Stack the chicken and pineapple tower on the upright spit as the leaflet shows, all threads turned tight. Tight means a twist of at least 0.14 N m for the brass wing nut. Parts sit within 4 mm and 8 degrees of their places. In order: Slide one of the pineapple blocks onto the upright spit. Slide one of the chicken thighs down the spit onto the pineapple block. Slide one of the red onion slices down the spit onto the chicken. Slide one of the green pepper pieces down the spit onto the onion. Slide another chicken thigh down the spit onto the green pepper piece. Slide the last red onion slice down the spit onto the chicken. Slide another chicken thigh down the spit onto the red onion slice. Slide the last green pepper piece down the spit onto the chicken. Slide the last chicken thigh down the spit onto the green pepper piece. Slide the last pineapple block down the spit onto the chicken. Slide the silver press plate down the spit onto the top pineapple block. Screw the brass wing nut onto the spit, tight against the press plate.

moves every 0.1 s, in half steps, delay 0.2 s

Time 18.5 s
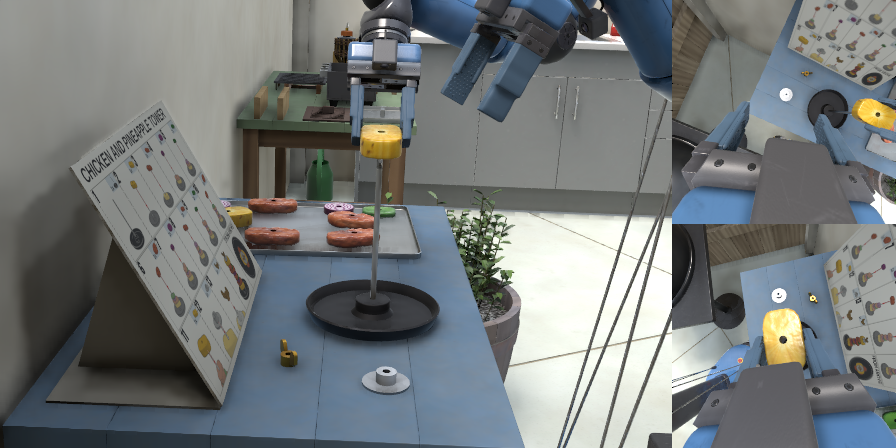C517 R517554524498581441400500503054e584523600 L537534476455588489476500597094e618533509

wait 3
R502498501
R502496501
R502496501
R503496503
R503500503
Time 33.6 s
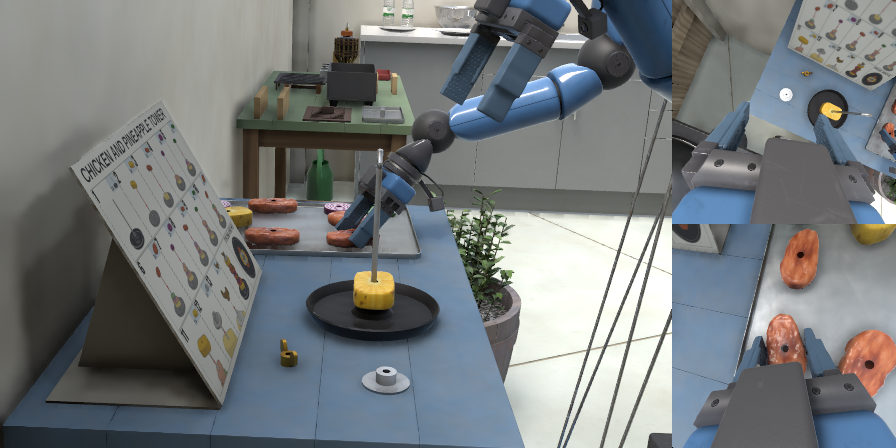C517 R509612602440577478465500594056e617536624 L537534476455588489476500597094e618533509

R502478504500524500500
R504476508500532500500
R505476509500536500500
R508480509500538500500
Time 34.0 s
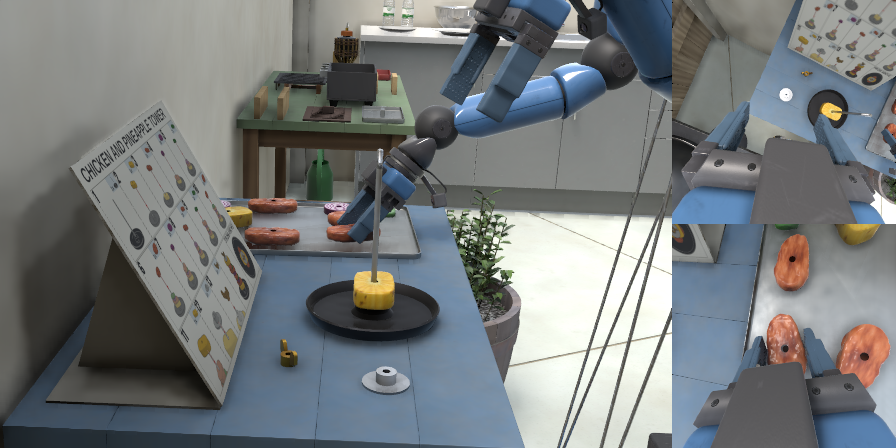C517 R509609603438577486479500598055e620536624 L536534476455589489476500597094e618533509

R508484509500538500500
R508488509500538500500
R509490508500538500500
R512490505498538499500
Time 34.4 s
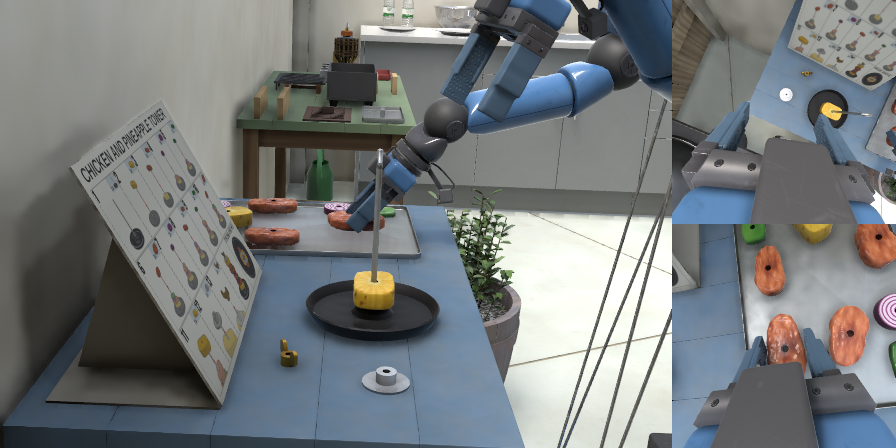C517 R511605605437577505507499600055e621536624 L537534476455588489476500597094e618533509

R513492503498538499500
R515494504500538500500
R515496504500538500500
R514496502500538500500
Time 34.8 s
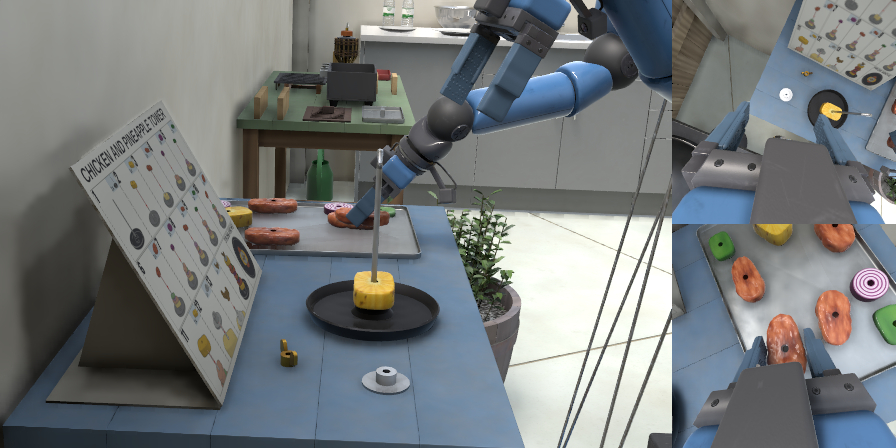C517 R514603606441578522535500594055e619536623 L536534476455588489476500597094e618533509

R516496500500538500500
R518498500500538500500
R517500499499538502500
R518500497500538500500
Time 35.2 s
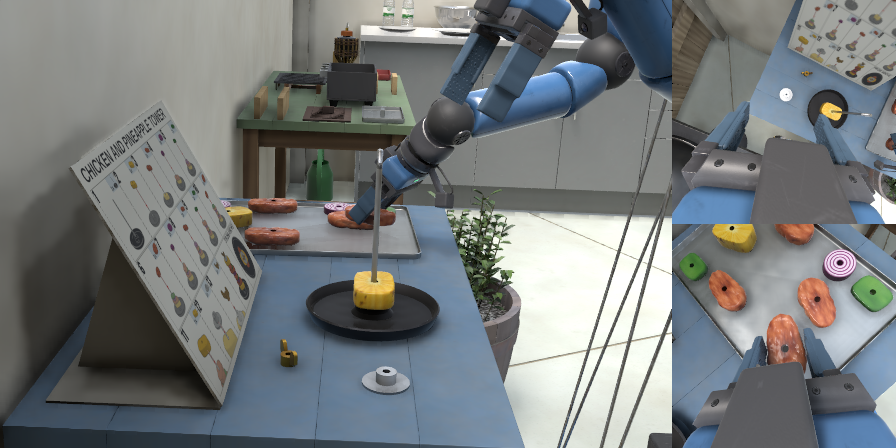C517 R517602607450577538560500580055e614535620 L536534476455588489476500597094e618533509

R519502495500538500500
R519506495502536501500
R519512495502534501500
R518516494500532500500
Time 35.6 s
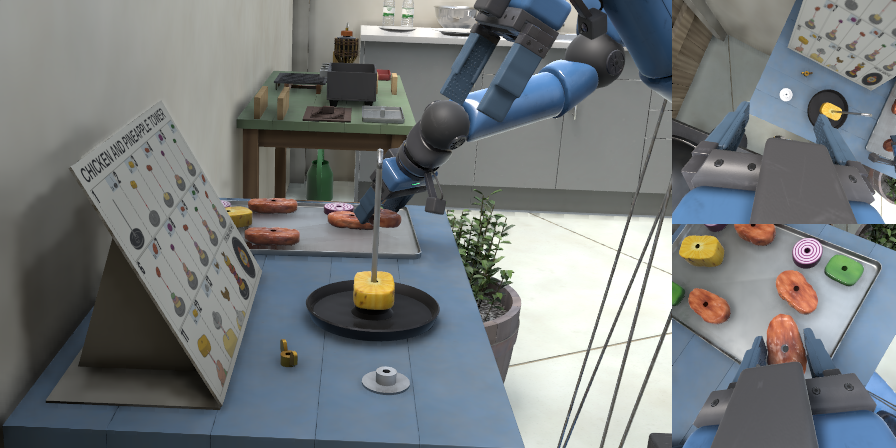C517 R521603606462577551581500559055e607534615 L537534476455588489476500597094e618533509

R512522495500524500500
R508524496500514500500
R505516497500508500500
hold
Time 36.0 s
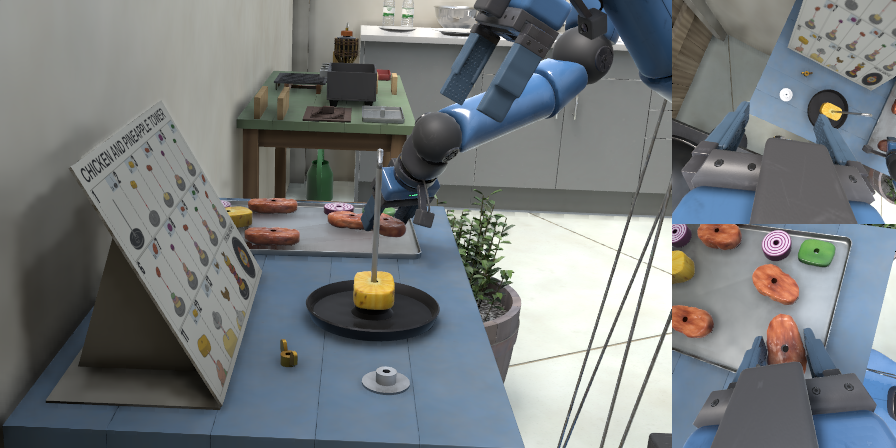C517 R524607605473576559591500541055e601532611 L536534476455588489476500597094e618533509

hold
hold
R502502501
R500506500
R500508500
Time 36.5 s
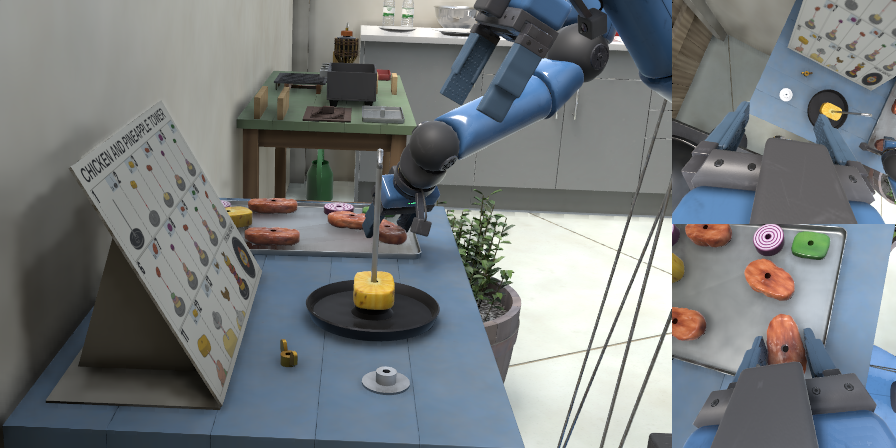C517 R525609605475576559592500539055e601532610 L537534476455588489476500597094e618533509

R500508500
R500510500
R500508500
R500506500
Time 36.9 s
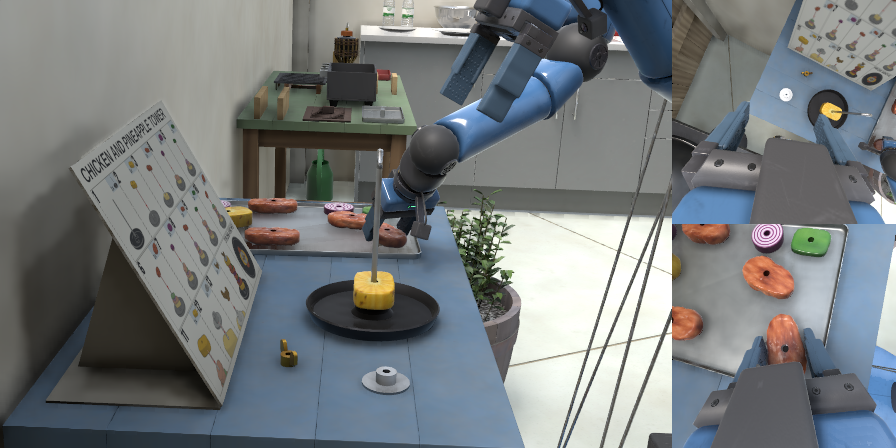C517 R525611605475576559592500539055e600531609 L536534476455589489476500597094e618533509

R500504500
hold
hold
R500498500500500500513
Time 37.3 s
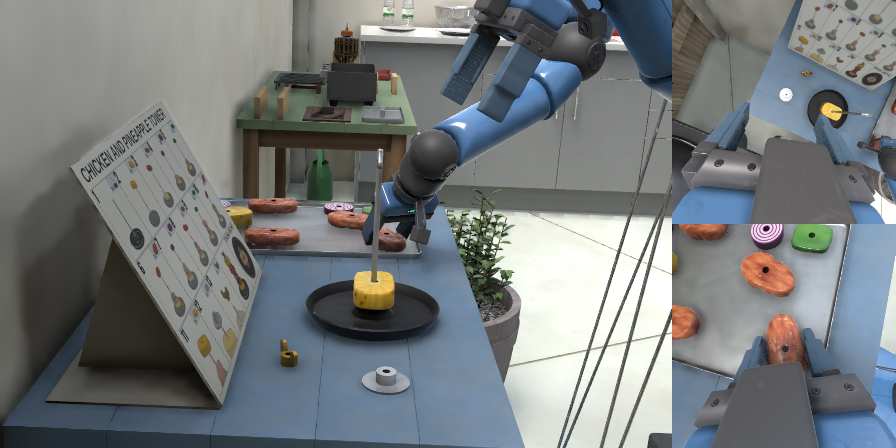C517 R525612605475576559592500539055e599531609 L536534476455588489476500597094e618533509

hold
R502500501
hold
hold
R500490500
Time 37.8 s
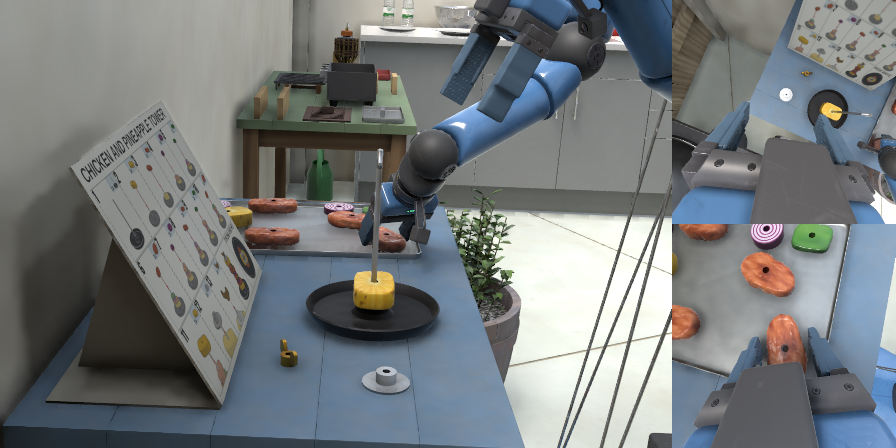C517 R525612605475576559592500539068e599531609 L536534476455588489476500597094e618533509

R501476498
R501462498
R500454500
R502456501
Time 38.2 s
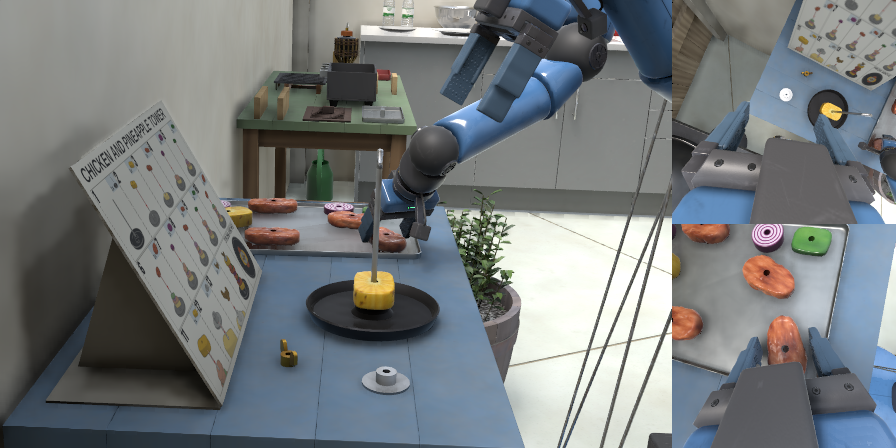C517 R525609605475576559592500539068e601532610 L536534476455589489476500597094e618533509

R502464501
R500478500
R500492500
hold
